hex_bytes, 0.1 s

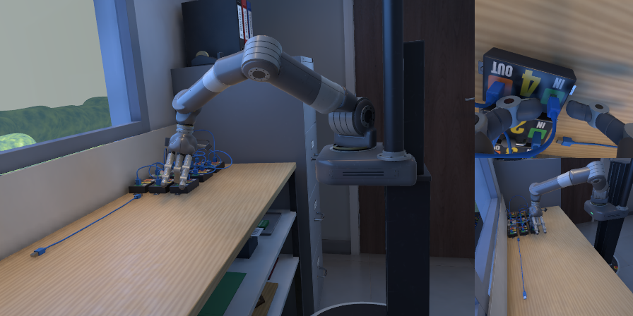R -239 336 1377, -21 98 -6, -3 -6 -100, 28, tips 0 -26 158, 30 125 157, 0 25 160, -30 123 158. Base. Camera 378, -2 19 98, 100 9 0

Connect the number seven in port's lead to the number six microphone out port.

7FB7FD80383C79D8E9CFC800800800800800800800800800800800800800800800
